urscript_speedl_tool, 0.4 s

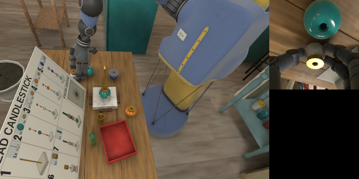R -216 634 555, -28 94 -19, 55 0 -84, 38, tips 0 -31 176, 15 30 178, -15 30 178. Camera 663, 12 79 60, 99 -16 0

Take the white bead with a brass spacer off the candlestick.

speedl(in_tool([-0.010, 0.007, -0.039, 0.00, 0.00, 0.00]), a=5)
rq_move(180)
set_thumb([0.000, -0.035, 0.008])
set_index([0.000, 0.028, 0.005])
set_middle([0.000, 0.028, 0.005])
